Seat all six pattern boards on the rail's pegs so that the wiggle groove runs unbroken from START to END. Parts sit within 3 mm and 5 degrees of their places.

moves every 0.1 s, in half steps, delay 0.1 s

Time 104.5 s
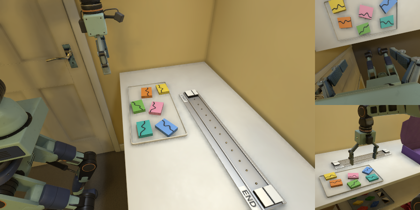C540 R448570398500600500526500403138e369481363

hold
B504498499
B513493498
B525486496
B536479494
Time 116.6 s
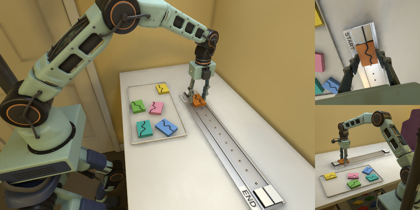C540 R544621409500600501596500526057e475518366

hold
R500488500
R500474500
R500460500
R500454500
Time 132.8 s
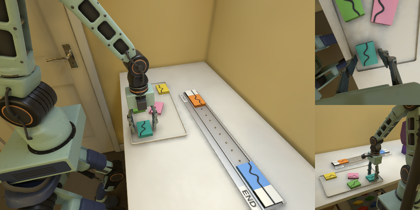C540 R481624367500600500598500522075e432484345

hold
hold
hold
hold
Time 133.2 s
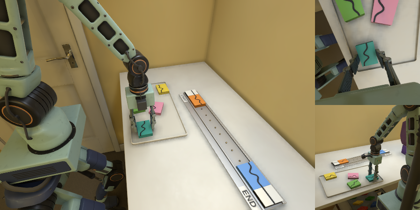C540 R481624367500600500598500522057e432484345

hold
hold
hold
R500488500
R500474500
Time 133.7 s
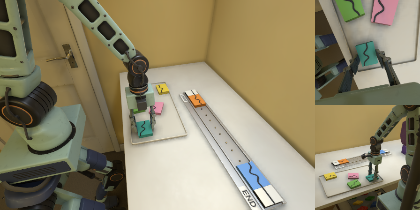C540 R481623367500600500598500522057e431484345

R501460502
R508454503
R530466510
R556482519498498501500
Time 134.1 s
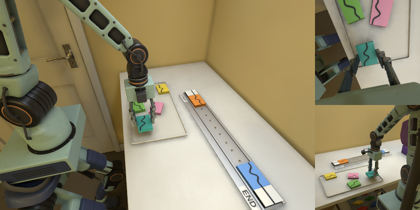C540 R483614369500600500598500522057e426482345

R586494529
R606498537
R614500540502498499500
R614500542
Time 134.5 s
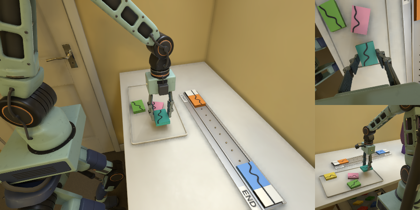C540 R505614376499600499597501523057e444489347

R614500542501498497500
R616500541
R616500541501498497500
R611500539
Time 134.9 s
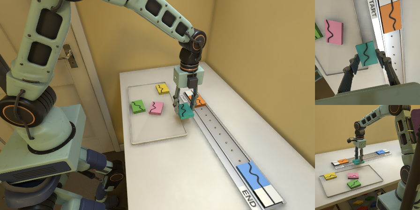C540 R528614383499600500597502524057e458497349

R594500535500498496500
R576502527
R548510518
R523518509
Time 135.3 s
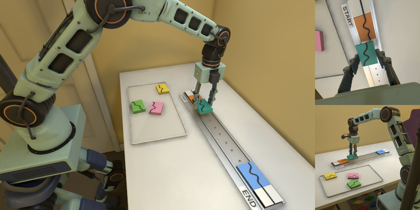C540 R548615390499600499597501526057e474513355

R508514503
R503508501
R500504500
hold
